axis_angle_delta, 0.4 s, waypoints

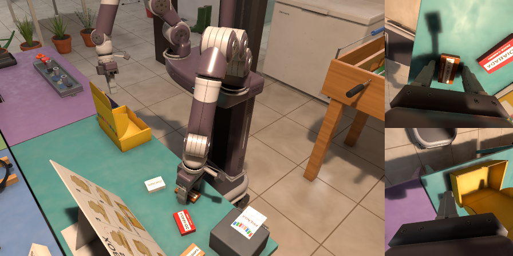R 400 -185 116, 8 33 -94, 0 94 34, 0. L 428 389 16, 3 -10 -99, 96 29 0, 65. Base. Camera 813 880 765, -49 -62 -61, -79 61 2

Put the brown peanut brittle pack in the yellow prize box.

left position: 0.0 0.0 0.2; rotation: 0.77 0.64 -0.04 0.4; gripper: 3.5
base: 0.0 0.0 0.0
